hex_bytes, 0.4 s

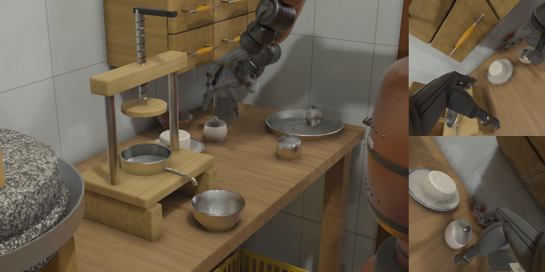R 44 555 1625, -10 99 4, -92 -10 37, 81, tips 13 -10 103, 18 89 104, 4 89 105, -11 90 102. L 64 423 1410, 0 100 0, 95 0 -31, 81, tips 13 10 103, 18 -89 104, 3 -89 105, -11 -90 102. Camera 647, 0 36 93, 100 1 0

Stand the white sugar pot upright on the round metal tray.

82B82E8087F47F97DB000800800800800800800800800800800800800800800800800800800000800800800800800800800800800800800800
